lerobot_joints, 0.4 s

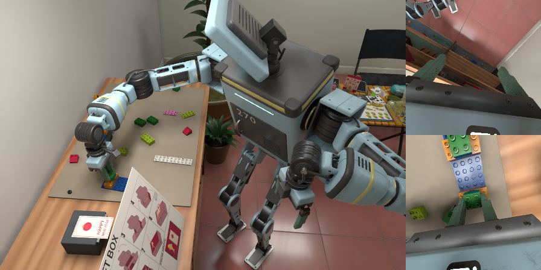R joints 102 38 -81 65 89 -90 83, 602 -297 62, -7 11 -99, 83 55 0, 30. L joints 120 71 -79 134 105 -101 36, 340 297 205, 0 -1 -100, 49 87 0, 110. Torso joints 445. Base. Camera 883 475 963, -52 -51 -68, -71 70 1
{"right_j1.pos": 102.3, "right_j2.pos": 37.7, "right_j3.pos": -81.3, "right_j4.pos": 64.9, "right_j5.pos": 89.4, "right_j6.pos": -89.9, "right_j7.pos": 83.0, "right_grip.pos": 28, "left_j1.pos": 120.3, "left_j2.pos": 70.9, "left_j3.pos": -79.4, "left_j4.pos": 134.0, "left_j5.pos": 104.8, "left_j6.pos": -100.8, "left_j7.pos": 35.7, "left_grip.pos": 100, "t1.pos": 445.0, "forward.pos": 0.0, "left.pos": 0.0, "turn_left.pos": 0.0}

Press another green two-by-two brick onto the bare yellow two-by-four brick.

{"right_j1.pos": 101.6, "right_j2.pos": 37.5, "right_j3.pos": -81.3, "right_j4.pos": 64.5, "right_j5.pos": 89.1, "right_j6.pos": -89.2, "right_j7.pos": 82.7, "right_grip.pos": 18, "left_j1.pos": 120.2, "left_j2.pos": 70.9, "left_j3.pos": -79.5, "left_j4.pos": 134.0, "left_j5.pos": 104.8, "left_j6.pos": -100.7, "left_j7.pos": 35.7, "left_grip.pos": 100, "t1.pos": 445.1, "forward.pos": 0.1, "left.pos": 0.0, "turn_left.pos": 0.0}
